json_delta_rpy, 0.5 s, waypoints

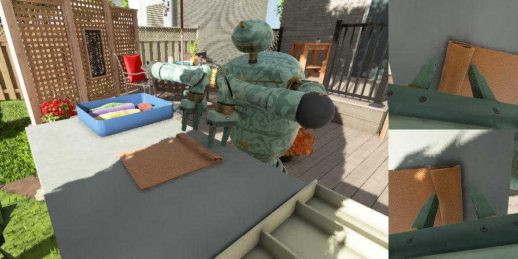R 429 -89 860, 18 -3 -98, -98 -3 -18, 56. L 445 97 861, 18 -1 -98, 98 -6 18, 56. Base. Camera 975 620 1232, -58 -72 -39, -78 62 1

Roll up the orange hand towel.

{"right": {"position": {"x": 6.3, "y": -0.7, "z": -35.6}, "rotation": {"roll": 0.6, "pitch": 2.4, "yaw": 0.0}, "grip": 0.46}, "left": {"position": {"x": 7.8, "y": -3.0, "z": -38.0}, "rotation": {"roll": 0.2, "pitch": 1.8, "yaw": 0.0}, "grip": 0.47}, "base": {"forward": 0.0, "left": -0.1, "turn_left": 0.0}}
